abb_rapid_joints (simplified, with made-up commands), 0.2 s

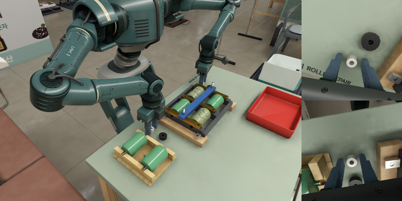R joints 75 59 -104 131 -114 76 -108, 304 -210 16, -1 0 -100, -8 100 0, 32. L joints 83 57 -115 134 -115 71 95, 289 202 14, 0 0 -100, 22 -98 0, 40. Torso joints 401. Base. Camera 672 -632 600, -52 59 -62, 75 66 -1
T_ROB_R: MoveAbsJ [75.0,59.3,-103.9,131.3,-113.7,75.6,-108.3], v10, fine, tool0;
T_ROB_R: g_MoveTo 31.8;
T_ROB_L: MoveAbsJ [83.2,56.8,-114.8,134.1,-115.0,71.5,94.9], v10, fine, tool0;
T_ROB_L: g_MoveTo 39.6;
Set_torso [400.9];
Set_base [0.0,0.0,0.0];

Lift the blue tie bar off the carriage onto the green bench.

T_ROB_R: MoveAbsJ [75.4,59.2,-103.6,131.5,-113.2,76.0,-108.3], v20, fine, tool0;
T_ROB_L: MoveAbsJ [83.6,57.0,-114.6,134.4,-114.6,71.8,94.9], v20, fine, tool0;
Set_base [-0.2,0.0,0.0];
